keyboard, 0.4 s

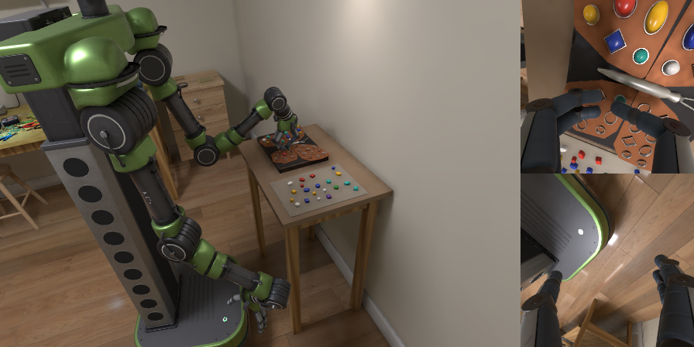R -150 1049 607, -30 95 5, 80 28 -53, 126, tips 0 -75 146, 12 74 147, -12 74 147. L 42 687 1139, -14 99 -9, 84 17 51, 11, tips 0 13 126, 12 -15 131, -12 -15 130. Base. Camera 1505, -5 58 81, 100 9 0

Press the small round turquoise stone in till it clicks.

L> d2 f6 w1 z5 thumb 0 3 2
